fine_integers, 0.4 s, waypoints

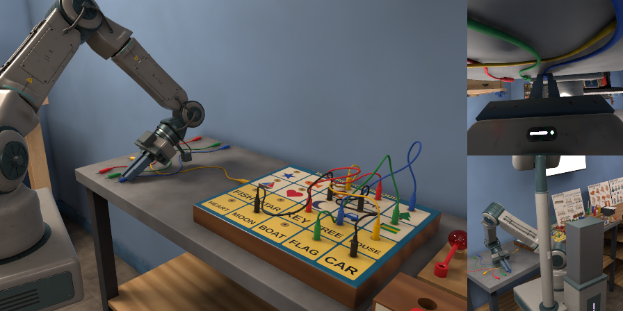R 347 169 835, -81 -12 -57, 15 -99 -1, 10. Base. Camera 97 -759 1222, 48 81 -34, 86 -51 0
34707,16882,83511,27188,2117,-14289,950,0,0,0

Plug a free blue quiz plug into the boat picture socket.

34651,16806,84825,27283,1917,-14284,0,-3,0,12
